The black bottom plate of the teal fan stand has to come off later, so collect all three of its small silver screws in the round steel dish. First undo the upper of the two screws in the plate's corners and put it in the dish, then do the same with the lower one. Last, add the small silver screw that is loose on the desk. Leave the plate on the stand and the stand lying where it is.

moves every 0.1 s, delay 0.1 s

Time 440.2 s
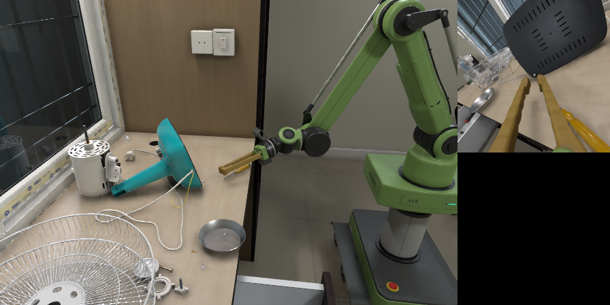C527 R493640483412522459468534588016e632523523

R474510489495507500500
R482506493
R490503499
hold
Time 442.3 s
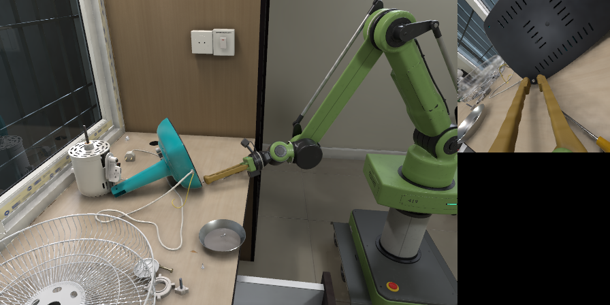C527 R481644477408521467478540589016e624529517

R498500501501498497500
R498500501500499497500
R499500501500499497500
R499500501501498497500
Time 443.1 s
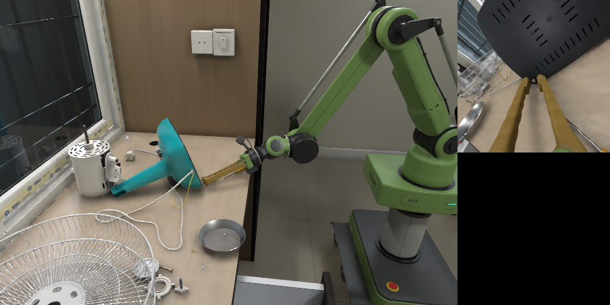C527 R480645476411529464478540589016e626528518

hold
R500500501
hold
hold
hold
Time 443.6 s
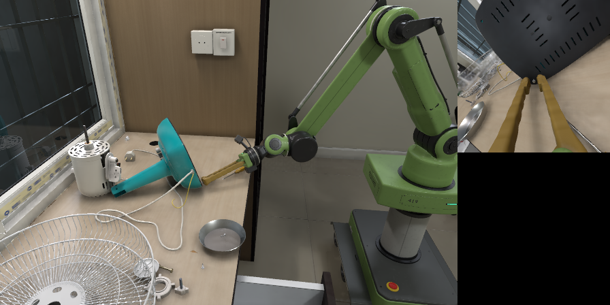C527 R480645476412531464478541589016e627527518

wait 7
R499500501
hold
R499500501
hold
R499500501
hold
R499500501
hold
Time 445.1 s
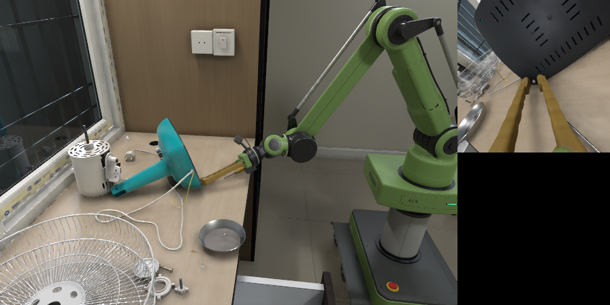C527 R479645476412531464478541589016e626528518

R499500501
hold
R499500501
hold
R499500501
hold
R499500501
hold
R499500501
R500499502
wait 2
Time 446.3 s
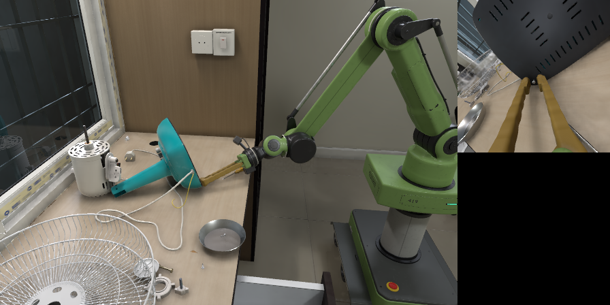C527 R478645476412531464478541589016e626528518

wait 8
R500500501501500500500
R500501501501499500484
hold
hold
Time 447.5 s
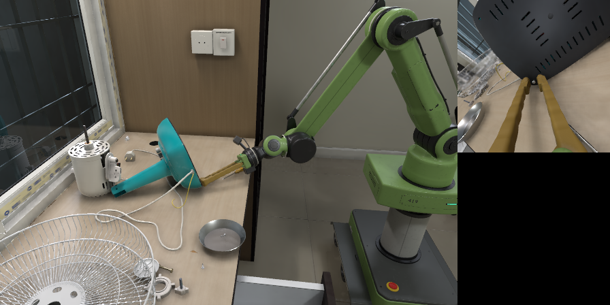C527 R478645475412531464477540589016e626528518

hold
hold
R500499501
hold
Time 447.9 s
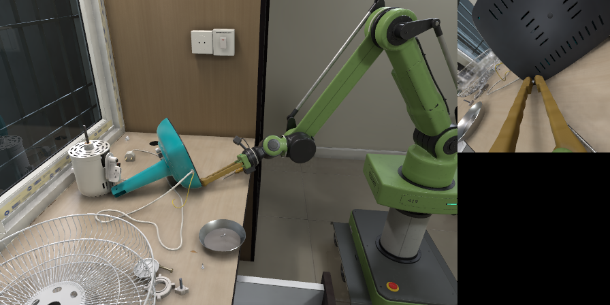C527 R478646476412531464477540589005e626528518

hold
hold
hold
hold
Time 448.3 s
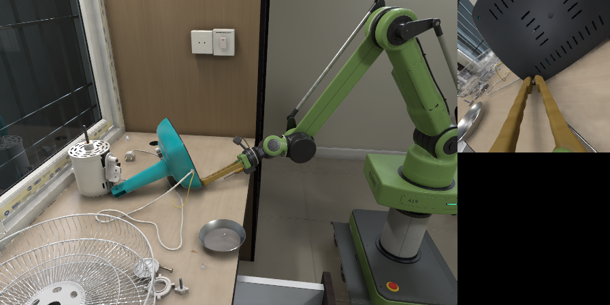C527 R478645476412531464477540589004e626528518

hold
hold
hold
hold
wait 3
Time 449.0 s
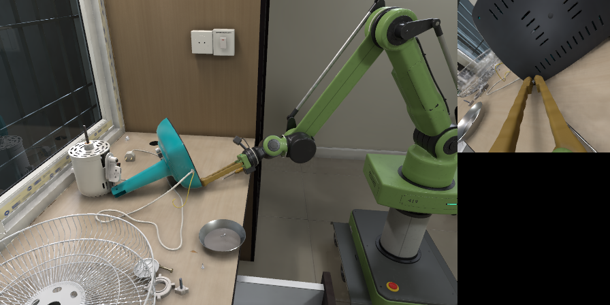C527 R478645476412531464477540589004e626528518

R500499500517494507500
R500499500534488514500
R500499501542484518500
R500498502542484519500
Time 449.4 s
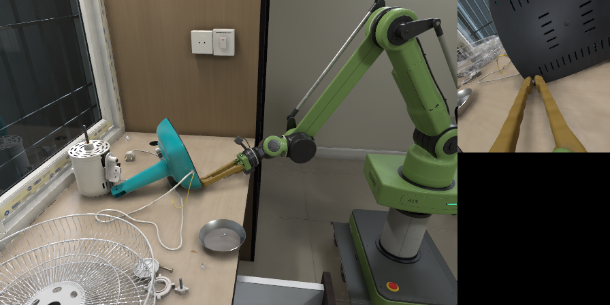C527 R478646475412532464465508593004e626528518

R500498501543484519500
R500499501543484519500
R500499501543484518500
R500499501543485518500
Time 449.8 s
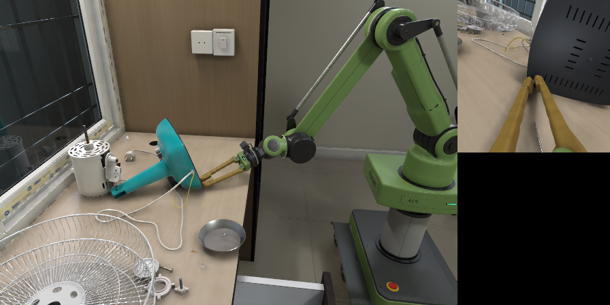C527 R478646475412531463452445568003e625528518

R501498501543485518500
R501498501543484519500
R500499501543484518500
R500499502543484518500
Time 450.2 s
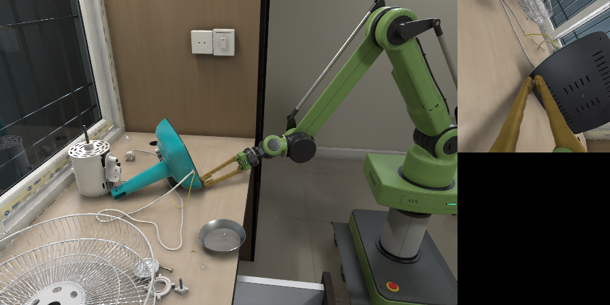C527 R478645475412531463463408511003e626528518

R500499502543485518500
R500499502544484518500
R500499501544484518500
R500499501532489513500
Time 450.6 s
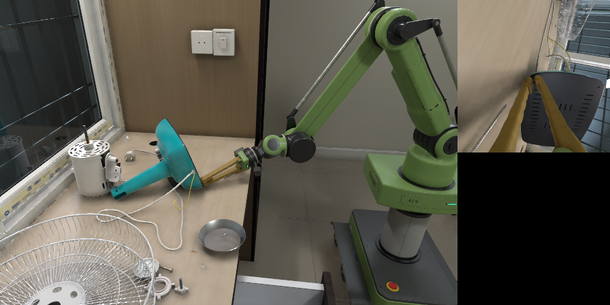C527 R478645475413531463492415448003e626528518

R501499501515495506500
R501499501505498501500
hold
hold
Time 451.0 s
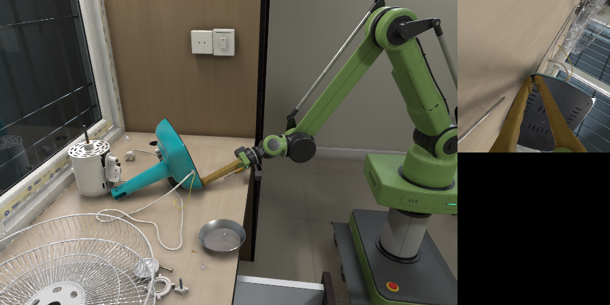C527 R478645475412531463503427432003e626528518

R500499502518493506500
R501499502536486512500
R501499502546482514500
R501499501549482514500
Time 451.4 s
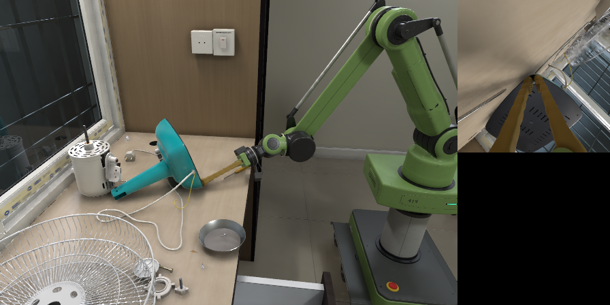C527 R478645475413533463519453414003e626528518

R500499501550482516500
R500500502550484516500
R500500502551485517500
R500499502550485518500
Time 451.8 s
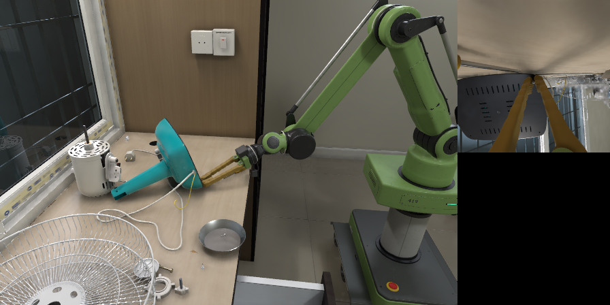C527 R479645475414537465545524414003e628527518

R500499503548485518500
R501499503545485518500
R501499502541486517500
R501500501536486514500
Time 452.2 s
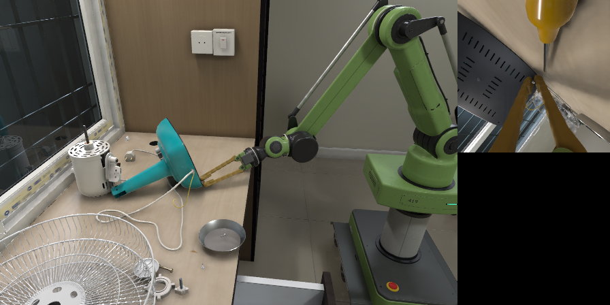C527 R478645476411533469544581460003e628527517

R501500501533486512500
R500499502533486512500
R500499502533486512500
R500499502533486513500
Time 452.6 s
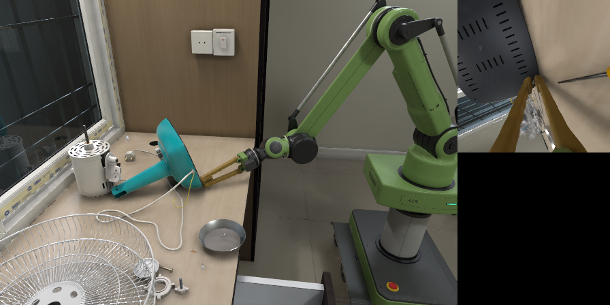C527 R479645475411531466529595510003e626528517

R500499502535486514500
R500499502539485516500
R500499502535487514500
R500499502520493508500
